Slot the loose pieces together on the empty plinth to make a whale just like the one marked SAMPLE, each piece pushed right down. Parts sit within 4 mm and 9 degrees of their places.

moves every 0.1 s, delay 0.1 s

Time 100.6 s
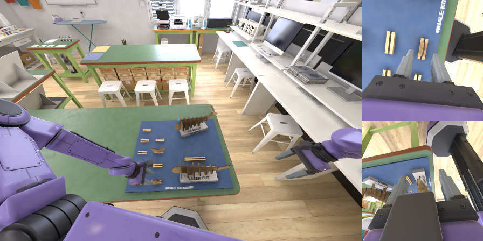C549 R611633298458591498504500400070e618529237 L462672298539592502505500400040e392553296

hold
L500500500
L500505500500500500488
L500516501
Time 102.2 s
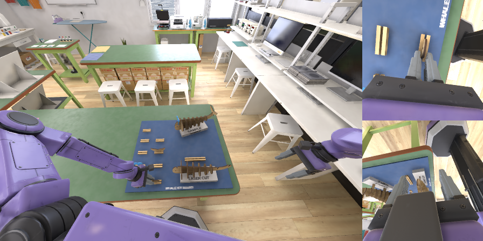C549 R611633298458591498504500400070e618529237 L462683298539592502504500400003e390565297

hold
hold
L501493500
L502479501500499500500
L511468504500495500500
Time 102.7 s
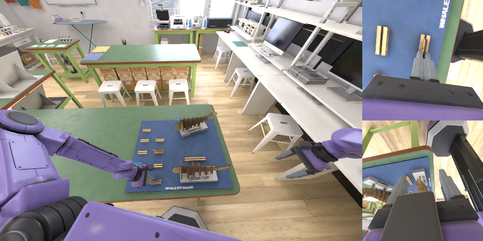C549 R611633298458591498504500400070e618529237 L462682298539592502504500400003e390564297

L526464512500488501500
L539466520500481501500
L545467529500476500500
L545467533500474499500
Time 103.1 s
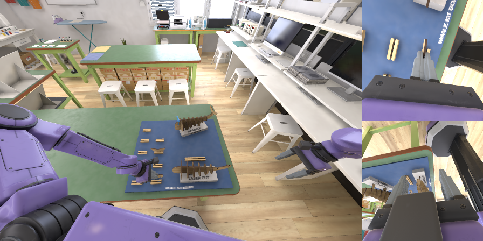C549 R611633299458591498504500400070e618529237 L470671302538592507518500402003e392558297

L544466536500474499500
L544466536501474499500
L545466535501475500500
L547468533501475500500
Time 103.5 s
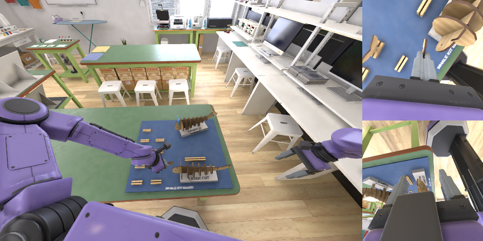C549 R611633298458591498504500400070e618529237 L485660314534592518546500411003e398558303

L549469531500474500500
L552471527500474499500
L555473521500474499500
L558478513501475499500
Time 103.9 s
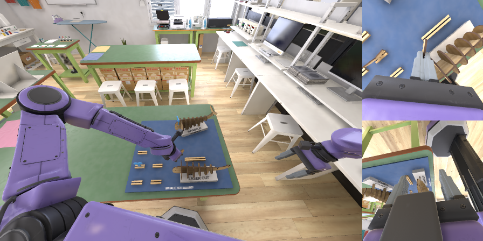C549 R611633298458591498504500400070e618529237 L500650324527592527570500429003e412555311

L560483504501475500500e570494516
L561488495501475500500e574497511
L560494485500474499500e576501506
L558499477500474499500
